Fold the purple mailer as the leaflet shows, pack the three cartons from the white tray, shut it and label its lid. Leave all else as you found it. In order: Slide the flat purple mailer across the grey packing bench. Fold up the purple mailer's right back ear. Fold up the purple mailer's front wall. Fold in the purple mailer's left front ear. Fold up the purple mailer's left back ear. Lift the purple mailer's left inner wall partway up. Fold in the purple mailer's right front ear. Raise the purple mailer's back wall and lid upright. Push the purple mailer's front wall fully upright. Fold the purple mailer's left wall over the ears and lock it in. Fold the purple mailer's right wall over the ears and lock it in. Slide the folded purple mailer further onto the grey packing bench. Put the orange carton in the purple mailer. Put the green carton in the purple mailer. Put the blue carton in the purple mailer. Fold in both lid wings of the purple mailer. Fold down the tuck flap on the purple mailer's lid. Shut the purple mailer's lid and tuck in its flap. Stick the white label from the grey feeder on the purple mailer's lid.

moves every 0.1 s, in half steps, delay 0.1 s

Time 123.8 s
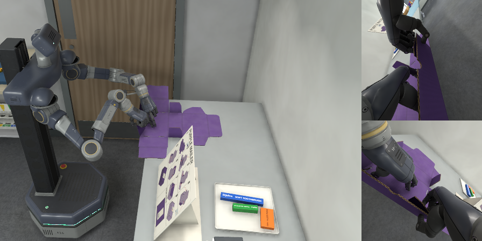C536 R454786621500600500600500501008t514529608i518558612m506544570r490540562l479540555e403775558 L467795650528596506468504595096t515516621i524395624m507394626r490460566l478460559e406770733

R497498508t502506496i500498499 Lm500499500
R497500510t502505498 Lt502500500
R497500510t502506497i501497500
R495500512t502507496i500497500 Lm500499500
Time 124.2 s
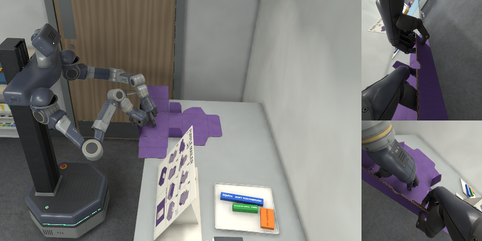C536 R453786622500600500600500501002t516533606i518556611m506544571r490540562l479540556e403775558 L467795650528596506468503595096t515516621i524394624m507394626r490460566l478460559e406770733

R495498512t502506496i500498500m500499499
R495484510t502505498i499501500
R493470505t503509495i500498499 Lt501500500i503501500m500498499
R492460501t502506497i500503499e514472501
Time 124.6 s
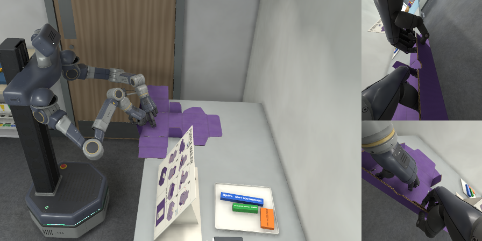C536 R452783623500600500600500501000t517536605i518557613m506544570r490540562l479540556e404773559 L467795650528596505469504595096t515516621i524394624m506393625r490460566l478460559e406770733

R492460495t502510495i501495498e512470497
R493462493t499501499i500502497e511464491 Lm500501500
R495464493502500500500t498496502i499504499e507460487
R505464488514502503500t498488504i499510499m500500502r500500502l500500501e498478482
